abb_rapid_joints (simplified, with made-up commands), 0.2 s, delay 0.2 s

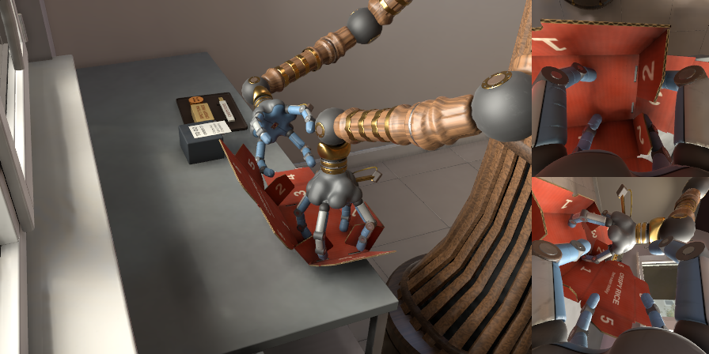R joints 65 41 -92 76 128 -70 -49, 640 -113 962, 2 99 -13, 78 6 62, 136, tips 0 -79 179, 76 0 179, 0 76 179, -76 0 179. L joints 25 71 -118 92 65 -74 31, 599 85 820, 1 18 -98, -69 72 13, 114, tips 0 66 179, 67 0 179, 1 -68 179, -67 0 179. Torso joints 478. Base. Camera 1089 982 1675, -28 -78 -56, -94 33 0
T_ROB_R: MoveAbsJ [64.6,41.1,-92.4,76.3,128.3,-69.5,-48.8], v10, fine, tool0;
T_ROB_R: g_MoveTo 135.7;
T_ROB_R: Set_thumb [0.0,-79.3,179.2];
T_ROB_R: Set_index [76.3,0.1,179.0];
T_ROB_R: Set_middle [-0.2,76.0,178.9];
T_ROB_R: Set_ring [-76.2,0.1,178.9];
T_ROB_L: MoveAbsJ [24.9,70.9,-117.8,92.0,64.7,-74.5,31.3], v10, fine, tool0;
T_ROB_L: g_MoveTo 114.0;
T_ROB_L: Set_thumb [0.0,65.9,178.5];
T_ROB_L: Set_index [66.9,-0.3,178.5];
T_ROB_L: Set_middle [0.6,-67.6,178.6];
T_ROB_L: Set_ring [-67.0,0.5,178.6];
Set_torso [477.7];
Set_base [0.0,0.0,0.0];

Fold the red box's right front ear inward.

T_ROB_R: MoveAbsJ [62.2,40.7,-91.6,73.2,128.5,-70.0,-48.4], v80, fine, tool0;
T_ROB_R: g_MoveTo 136.9;
T_ROB_R: Set_thumb [0.0,-78.3,179.3];
T_ROB_R: Set_index [77.9,0.1,179.0];
T_ROB_R: Set_middle [-0.2,77.6,178.9];
T_ROB_R: Set_ring [-78.0,0.1,178.9];
T_ROB_L: MoveAbsJ [23.5,70.5,-118.5,90.5,64.5,-75.5,31.8], v30, fine, tool0;
T_ROB_L: g_MoveTo 114.3;
T_ROB_L: Set_thumb [0.0,66.1,178.6];
T_ROB_L: Set_index [70.8,-0.3,179.6];
T_ROB_L: Set_middle [-0.4,-67.6,179.6];
T_ROB_L: Set_ring [-66.6,0.3,178.5];
